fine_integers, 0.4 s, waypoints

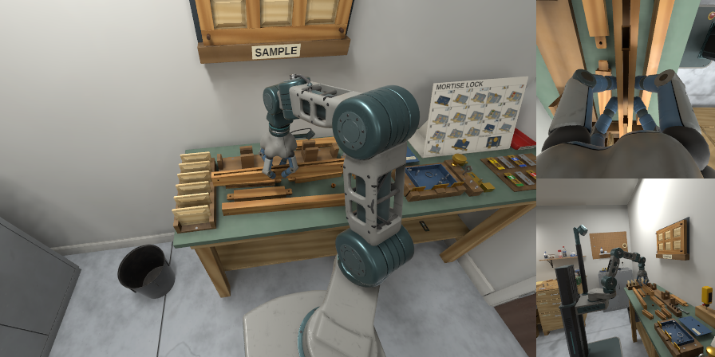R 551 39 84, -1 0 -100, -71 70 1, 35, tips 0 -27 156, 27 0 157, 0 27 156, -27 0 156. Base. Head -9 49. Camera 18 152 656, 65 -10 -75, -15 -99 0
55103,3927,8365,12047,-28926,-71,3463,0,-2683,15579,2703,0,15651,0,2680,15648,-2719,0,15647,0,0,0,-1493,8480

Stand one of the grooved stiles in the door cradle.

71010,1623,8791,12058,-29003,-3,1990,0,-582,14578,-670,0,13670,0,-683,13668,679,0,13646,-2,0,-3,-1496,8476
